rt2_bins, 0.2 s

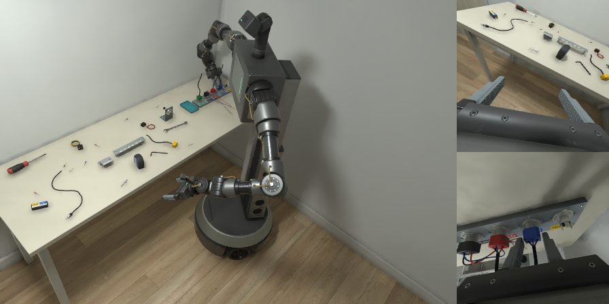R 85 -635 56, -40 51 -77, -78 -62 -1, 38. L 467 370 121, 68 -47 -55, -55 -83 3, 110. Base. Camera 538 1486 1404, -20 -71 -67, -98 16 12

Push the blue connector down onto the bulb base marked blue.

0 128 127 123 128 128 128 167 128 128 128 128 128 128 0 128 128 128
